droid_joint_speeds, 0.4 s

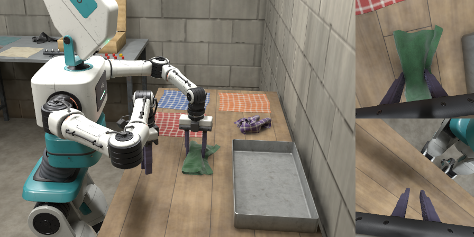R joints 88 44 -84 133 92 -94 64, 311 -144 103, 1 0 -100, -42 91 0, 30. L joints 85 26 -94 88 86 -84 -37, 493 102 24, 0 0 -100, 99 -16 0, 55. Torso joints 337. Base. Camera 432 -1441 876, -1 91 -41, 100 1 0

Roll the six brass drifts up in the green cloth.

[0.00, 0.00, 0.00, 0.00, 0.00, 0.00, 0.00, 0.77, 0.00, 0.00, 0.00, 0.01, 0.00, 0.00, 0.01, 0.46, 0.000, 0.000, 0.000, 0.000]
